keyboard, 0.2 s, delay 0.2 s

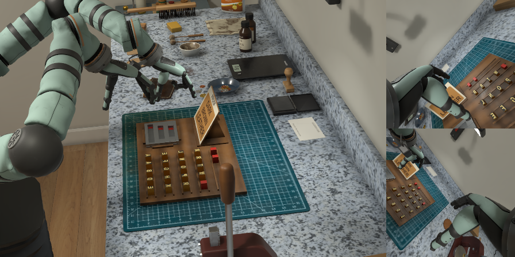R -181 626 1247, 0 100 0, 96 0 27, 81, tips 13 -10 103, 18 89 104, 3 90 105. L -93 747 1505, 0 100 0, -99 0 -10, 58, tips 13 9 104, 13 -87 104, 5 -37 63. Base. Camera 952, -3 49 87, 100 6 0

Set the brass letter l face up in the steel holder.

L> f12 x29 thumb 0 -6 0 index 0 7 0
